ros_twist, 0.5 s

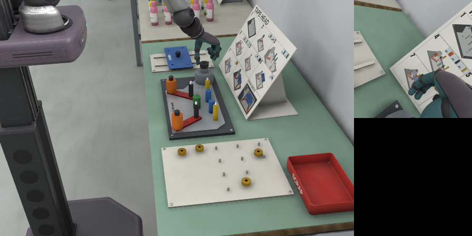R 578 288 94, 0 -1 -100, 90 44 0, 58, tips 13 6 124, 23 79 125, 7 79 125, -10 41 66, -21 39 60. Base. Camera 330 -1174 845, 7 82 -57, 99 -11 -3

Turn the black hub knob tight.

twist: {linear: {x: 0.039, y: -0.073, z: -0.001}, angular: {x: 0.00, y: 0.00, z: 0.00}}
gripper: {position: 0.046}
thumb: {thumb_x: 0.002, thumb_y: 0.011, thumb_z: 0.000}
index: {index_x: 0.000, index_y: 0.000, index_z: 0.000}
middle: {middle_x: 0.000, middle_y: 0.000, middle_z: 0.000}
ring: {ring_x: 0.000, ring_y: 0.000, ring_z: 0.000}
little: {little_x: 0.000, little_y: 0.000, little_z: 0.000}
cmd_vel: {linear: {x: 0.000, y: 0.001}, angular: {z: 0.001}}
